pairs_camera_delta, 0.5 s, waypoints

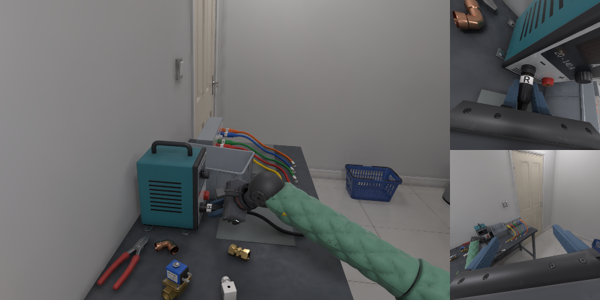R 911 -259 575, -68 -16 72, 72 -35 60, 110. L -32 172 857, -64 37 68, 12 -82 56, 24. Camera 540, 3 -93 -37

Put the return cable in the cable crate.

R: position x=+2 y=+0 z=+0 rotation rx=+0.1 ry=+0.0 rz=+0.1 | L: position x=+6 y=-1 z=-1 rotation rx=+5.8 ry=+0.4 rz=-0.8 grip=-24
